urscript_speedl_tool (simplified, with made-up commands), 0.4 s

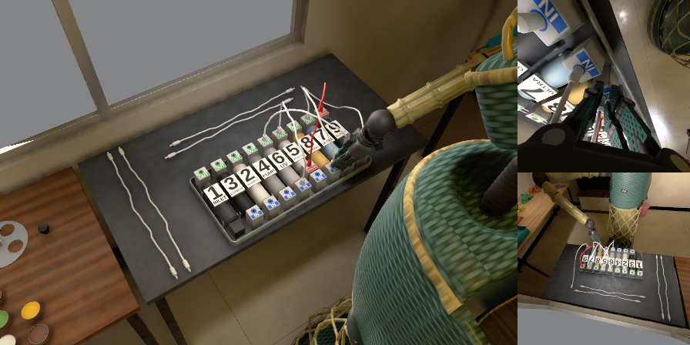R 299 1186 883, -39 92 5, -19 -2 -98, 13. Base. Camera 1295, 1 82 58, 100 -2 0

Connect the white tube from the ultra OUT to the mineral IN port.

speedl(in_tool([0.000, -0.002, 0.000, -0.02, 0.00, 0.01]), a=5)
rq_move(194)
set_base([0.000, 0.000, 0.000])
